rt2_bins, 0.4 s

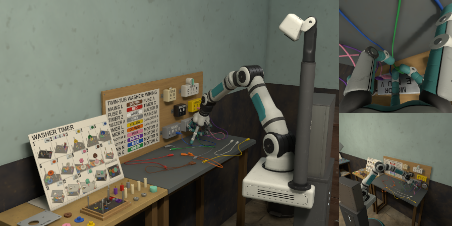R 633 -434 52, 42 -27 -87, 89 -5 45, 19, tips 0 -17 133, 113 -37 129, 10 14 132, -11 14 133, -112 -36 130. Base. Camera -268 1811 721, 42 -88 -22, -90 -43 0

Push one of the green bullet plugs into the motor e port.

0 128 129 128 128 128 128 227 128 128 127 128 128 128 128 129 128 128 128 128 128 128 128 128 128 128
